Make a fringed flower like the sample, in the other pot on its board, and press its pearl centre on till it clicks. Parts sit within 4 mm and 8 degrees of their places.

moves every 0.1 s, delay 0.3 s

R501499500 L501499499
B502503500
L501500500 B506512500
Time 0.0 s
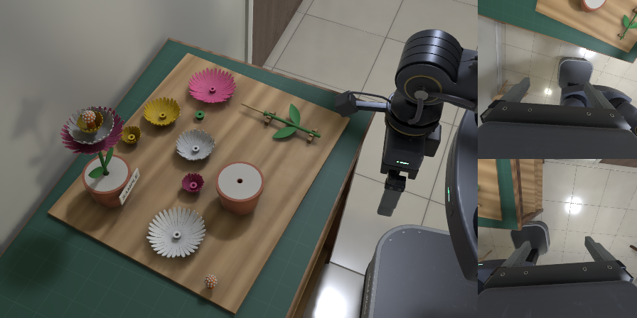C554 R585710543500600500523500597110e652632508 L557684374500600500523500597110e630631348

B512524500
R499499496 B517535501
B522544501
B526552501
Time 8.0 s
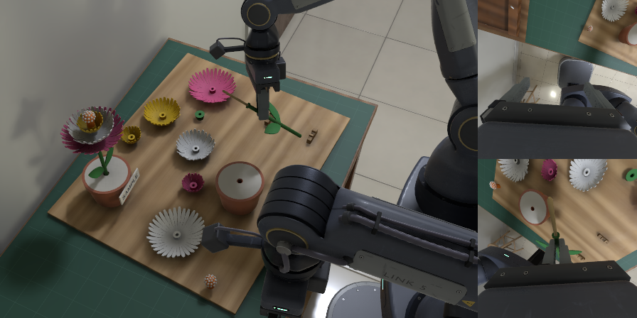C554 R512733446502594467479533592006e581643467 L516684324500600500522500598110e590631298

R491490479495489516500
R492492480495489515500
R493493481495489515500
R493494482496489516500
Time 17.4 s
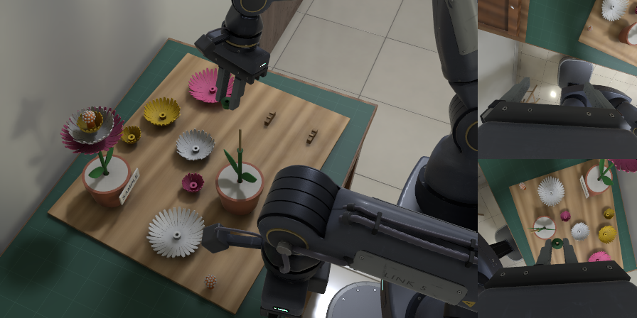C554 R496708429483597481424499565022e582637457 L516684324500600500522500598110e590631298

R503500495500501500500
hold
hold
R501505501
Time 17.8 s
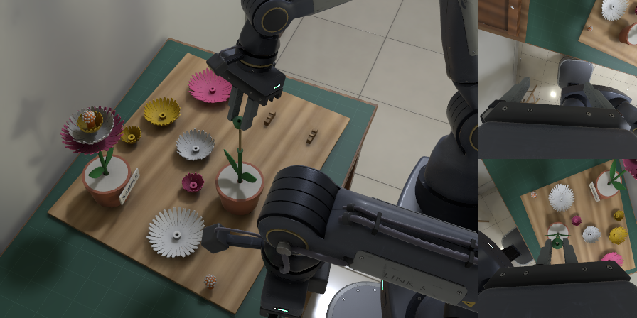C554 R500707419482597481427500568022e584636456 L516684324500600500522500598110e590631298

R501511502500500499500
R501518502
R501521501
R501524500
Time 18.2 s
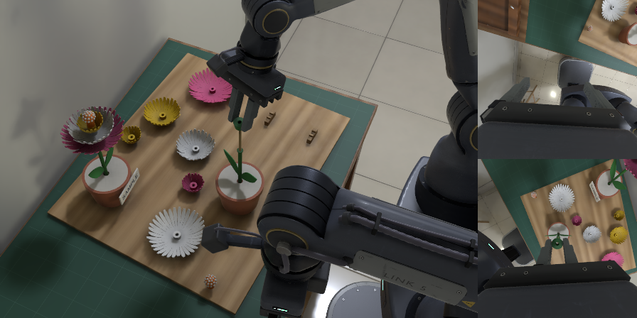C554 R500707419482597481427500569022e584636455 L516684324500600500522500598110e590631298

R501526500
R501526500
R502522501500500500510
R501513500
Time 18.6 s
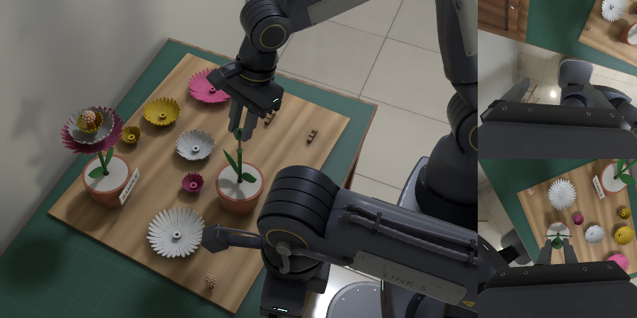C554 R500716420483597481427500568022e581637456 L516684324500600500522500598110e590631298

R501504500
hold
hold
hold
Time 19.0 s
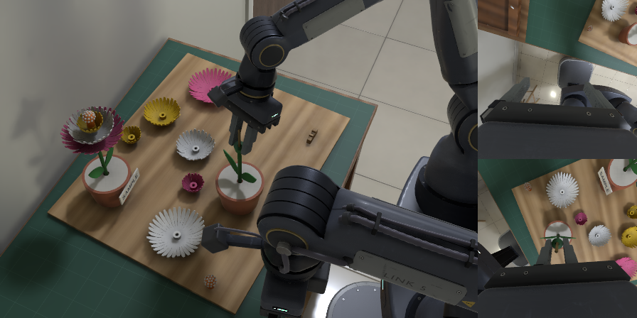C554 R500725420483597481427500568030e578639456 L516684324500600500522500598110e590631298

hold
R509494509
R516490518
R517492528500504500500
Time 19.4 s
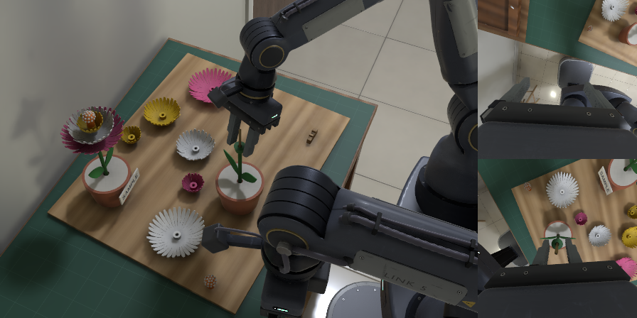C554 R500725420483597481427500568032e578639456 L516684324500600500522500598110e590631298

R513498534501508499491
R506507541501511497500
R499514546502513497500
R492519547502512498500
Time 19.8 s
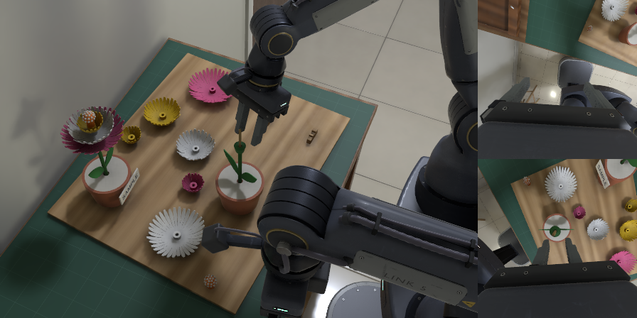C554 R505723426482597482429500570032e585637458 L516684324500600500522500598110e590631298

R488522547502510498500
R487523545501509498500 L502499500
R486524545501509499500
R486524543501508499500
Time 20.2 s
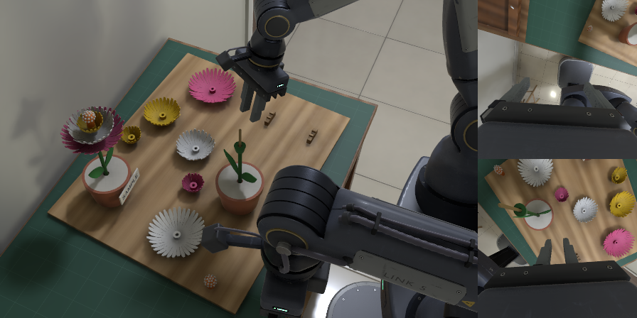C554 R504729447483598487443501582023e584639462 L516684324500600500522500598110e590631298

R485524543502508499500
R484525543502508499500e479523515
R484525543502508499500
R484525543501507499500
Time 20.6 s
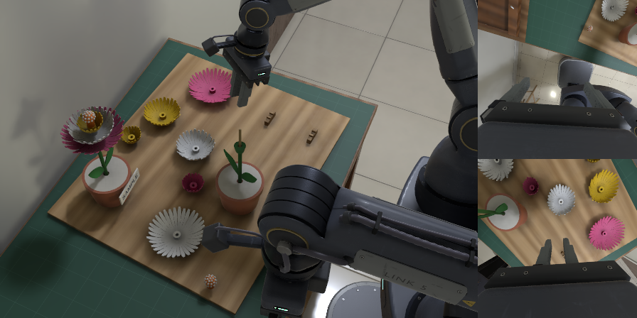C554 R498738463484598490452502587023e577644466 L516684324500600500522500598110e590631298

R484524541501507499500
R485523539501506499500
R485522536501506499500
R488517528501505500500
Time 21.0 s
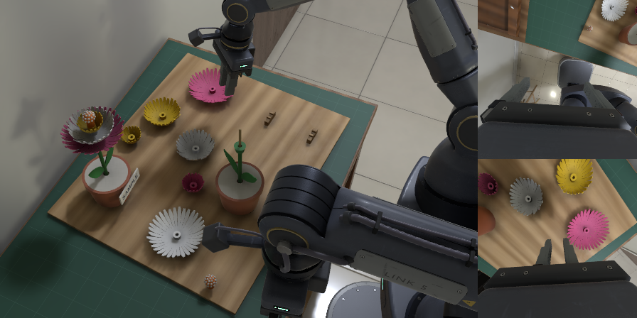C554 R491749481486599493462501592023e568655472 L516684324500600500522500598110e590631298

R492513521
R496506511501502500500
hold
hold
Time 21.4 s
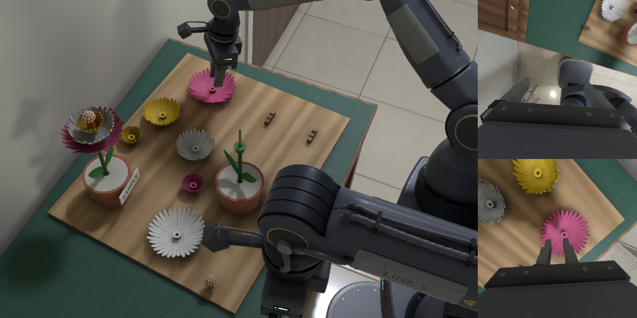C554 R485758496487599495470501595023e561667477 L516684324500600500522500598110e590631298

hold
R500509499
R498520498
R498523498
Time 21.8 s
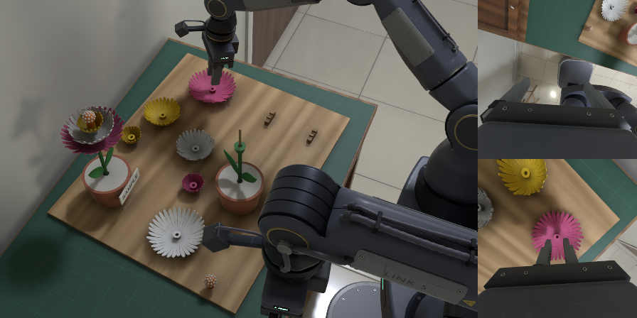C554 R484760498487599496471500596023e559669477 L516684324500600500522500598110e590631298

R498517499
R500508499
hold
hold
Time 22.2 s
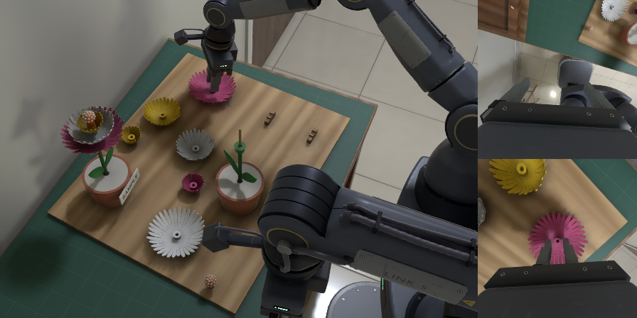C554 R483766498487599496471500596023e557673478 L516684324500600500522500598110e590631298

R500499500500500501489
hold
R501500499500500500500
hold
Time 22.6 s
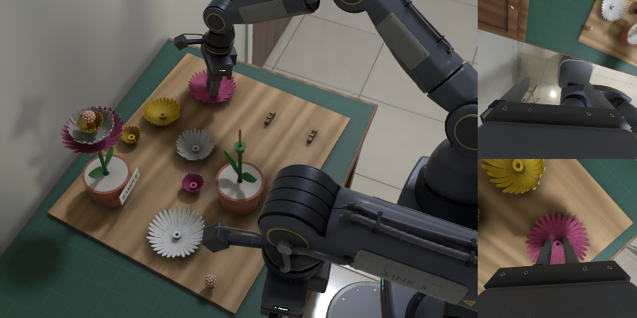C554 R483769498487599496471500596023e556674478 L516684324500600500522500598110e590631298

R501499499
hold
hold
R501499500500500500496
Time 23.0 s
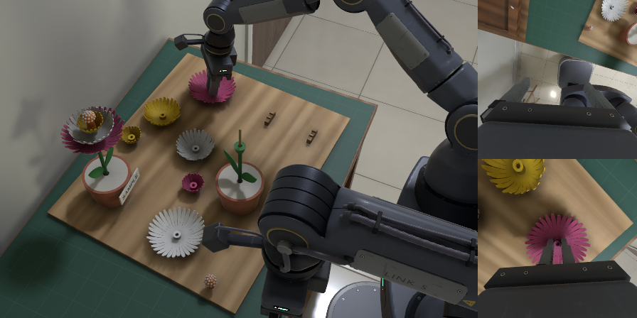C554 R483769498487599496471500596015e556674478 L516684324500600500522500598110e590631298

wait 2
R501485498
R502471495
R504460487
R508460477
R509459469
R511460466
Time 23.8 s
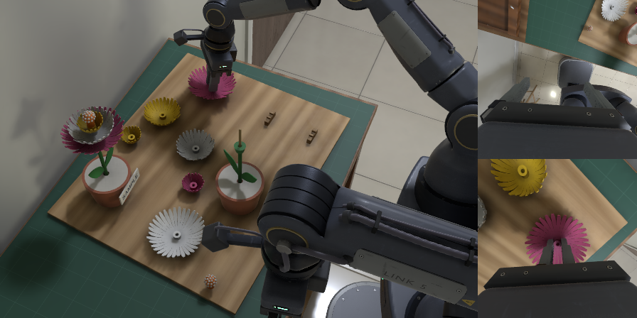C554 R483761497487599496471500596015e559668476 L516684324500600500522500598110e590631298

R511460464
R511460464
R511460464
R511460464
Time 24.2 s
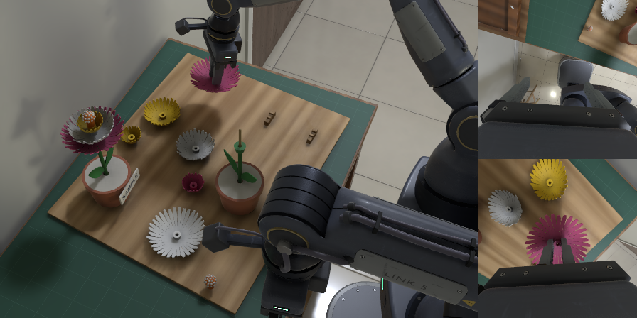C554 R487745484487599496471500596015e566654470 L516684324500600500522500598110e590631298

R511462464
R511463463
R511465461
R510467460
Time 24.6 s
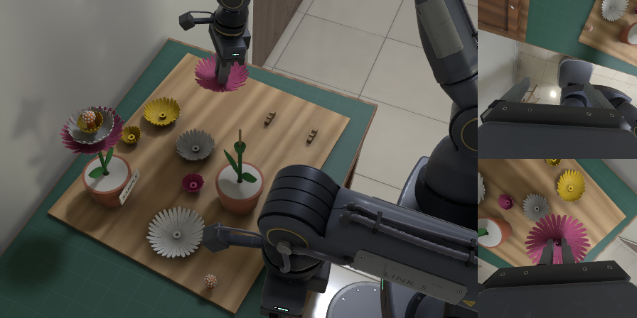C554 R491729469487599496471500596015e574644463 L516684324500600500522500598110e590631298

R510470458500499501500
R510471455
R510476453
R509481451499500500500
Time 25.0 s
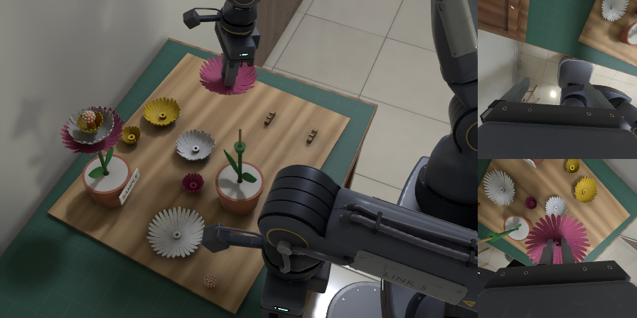C554 R495716455487599496471500596015e579639458 L516684324500600500522500598110e590631298

R507490453
R506497454
R504502463500500499500
R503504473
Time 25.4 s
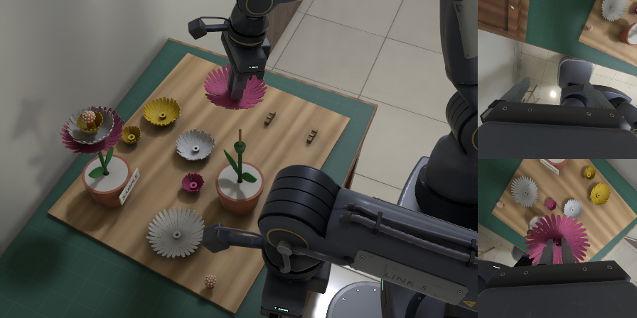C554 R498706436486599496471499596015e583635453 L516684324500600500522500598110e590631298

R502503487
hold
hold
hold
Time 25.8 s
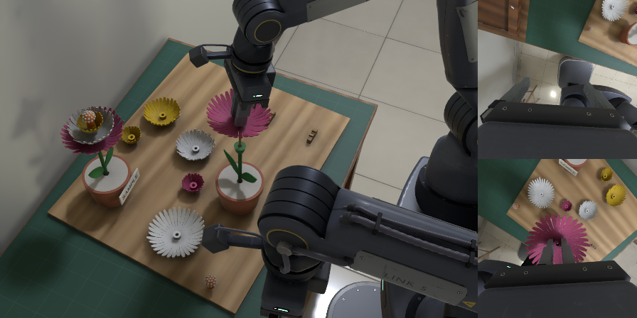C554 R500706420487599496471500596015e580635448 L516684324500600500522500598110e590631298

hold
R501504501
R502509502
R502513502
